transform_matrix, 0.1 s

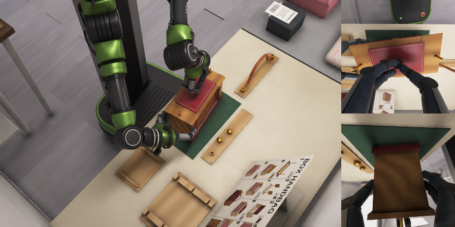R 415 -311 872, 0 81 -59, -100 0 0, 95, tips 0 -56 146, 12 57 147, -12 57 147. L 419 -204 971, 1 0 -100, 23 97 0, 4, tips 0 11 146, 12 -10 146, -12 -10 146. Base. Camera 763 -846 2039, -29 41 -86, 85 52 -4
right matrix: -0.004 -1.000 0.001 0.415 -0.586 0.003 0.811 -0.311 -0.811 0.003 -0.586 0.872; gripper: 0.095; thumb: 0.000 -0.056 0.146; index: 0.012 0.057 0.147; middle: -0.012 0.057 0.147
left matrix: -0.972 0.234 0.007 0.419 0.234 0.972 -0.003 -0.204 -0.008 -0.001 -1.000 0.971; gripper: 0.004; thumb: 0.000 0.011 0.146; index: 0.012 -0.010 0.146; middle: -0.012 -0.010 0.146
base: 0.000 0.000 0.000

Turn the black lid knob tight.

right matrix: -0.003 -1.000 0.001 0.415 -0.586 0.002 0.810 -0.311 -0.810 0.002 -0.586 0.872; gripper: 0.080; thumb: 0.000 -0.045 0.147; index: 0.012 0.047 0.148; middle: -0.012 0.048 0.148
left matrix: -0.833 0.553 0.001 0.419 0.553 0.833 -0.002 -0.205 -0.001 -0.001 -1.000 0.967; index: 0.012 -0.010 0.147; middle: -0.012 -0.011 0.146
